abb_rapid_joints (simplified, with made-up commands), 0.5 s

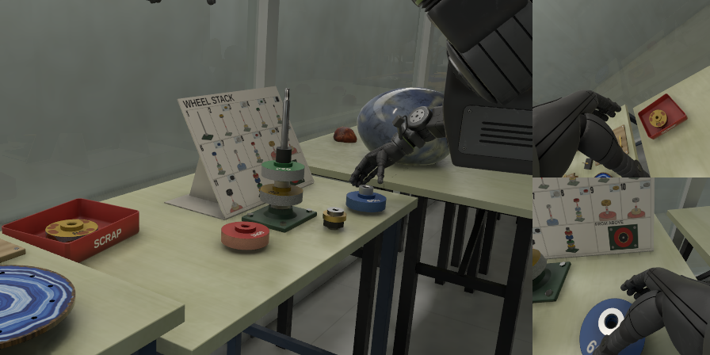R joints -46 53 39 79 107 -50 0, 304 -578 812, 22 63 -74, 79 -56 -24, 81, tips 13 -9 104, 18 87 105, 3 88 105, -10 88 102, -24 87 86. L joints 136 2 -117 73 -72 68 -115, 566 -52 1226, 0 0 -100, -100 0 0, 81, tips 13 10 103, 18 -89 104, 3 -90 105, -11 -90 102, -24 -88 86. Torso joints 727. Base. Camera 114 876 1207, 29 -92 -27, -95 -31 5
T_ROB_R: MoveAbsJ [-45.7,52.9,39.4,79.1,107.3,-50.2,0.1], v10, fine, tool0;
T_ROB_R: g_MoveTo 80.6;
T_ROB_R: Set_thumb [12.8,-8.8,103.7];
T_ROB_R: Set_index [17.6,86.6,104.9];
T_ROB_R: Set_middle [3.2,87.7,105.3];
T_ROB_R: Set_ring [-10.3,88.1,102.1];
T_ROB_R: Set_little [-23.7,86.5,86.5];
T_ROB_L: MoveAbsJ [136.3,2.4,-117.4,73.0,-72.0,67.6,-115.2], v10, fine, tool0;
T_ROB_L: g_MoveTo 80.6;
T_ROB_L: Set_thumb [12.7,10.3,103.3];
T_ROB_L: Set_index [17.7,-89.0,104.3];
T_ROB_L: Set_middle [3.3,-89.5,105.2];
T_ROB_L: Set_ring [-10.5,-90.1,102.1];
T_ROB_L: Set_little [-23.7,-87.9,85.7];
Set_torso [727.1];
Set_base [0.0,0.0,0.0];

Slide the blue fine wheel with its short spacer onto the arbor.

T_ROB_R: MoveAbsJ [-38.5,51.1,31.9,73.9,106.6,-48.4,-4.1], v80, fine, tool0;
T_ROB_R: g_MoveTo 79.4;
T_ROB_R: Set_thumb [12.8,-6.7,104.1];
T_ROB_R: Set_index [17.6,85.0,105.3];
T_ROB_R: Set_middle [3.2,86.0,105.4];
T_ROB_R: Set_ring [-10.4,86.6,102.0];
T_ROB_R: Set_little [-23.8,85.9,86.7];
